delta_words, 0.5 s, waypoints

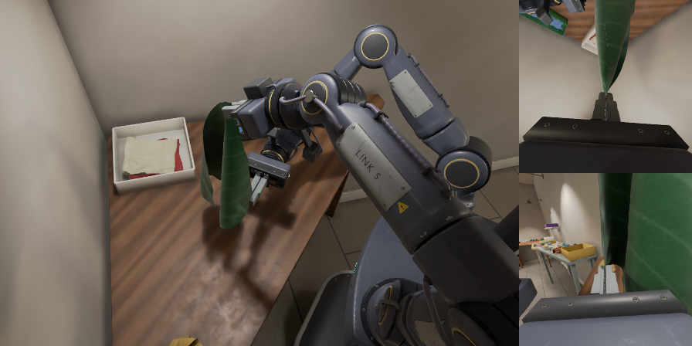R 7 713 486, -40 0 -92, -92 0 40, 2. L -32 443 490, -63 56 54, -65 0 -76, 2. Base. Camera 889, 3 78 62, 100 -4 0

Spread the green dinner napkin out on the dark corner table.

R right 29 up 12 away 29 tipaway 8 cw 3 tipright 3 open 2 L right 9 down 7 near 8 tipaway 4 ccw 7 tipright 11 open 2 B500500500
